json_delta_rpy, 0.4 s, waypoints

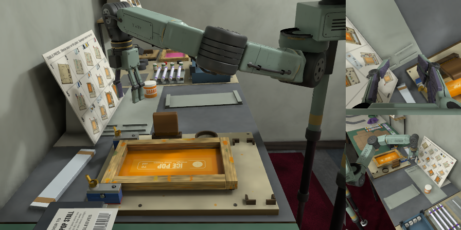R 757 12 124, 0 1 -100, -85 53 1, 69. Base. Camera 529 888 454, 9 -90 -42, -100 -7 -7

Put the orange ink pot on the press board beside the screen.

{"arm": {"position": {"x": -10.6, "y": -151.6, "z": -11.0}, "rotation": {"roll": -0.5, "pitch": -0.1, "yaw": 0.5}}}
